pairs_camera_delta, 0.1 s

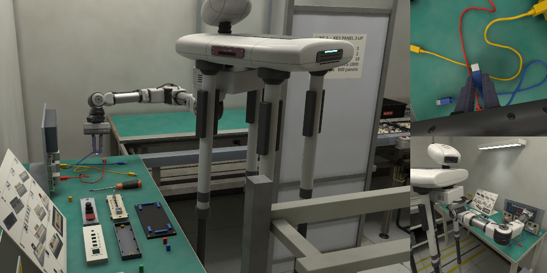R -476 62 1829, 4 100 -7, -99 2 -16, 14. Base. Camera 677, 3 -96 -28

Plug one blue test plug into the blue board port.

position x=-21 y=-2 z=+6 rotation rx=-1.2 ry=+17.4 rz=+5.3 grip=-14 | base forward=+0 left=+0 turn_left=+0.0
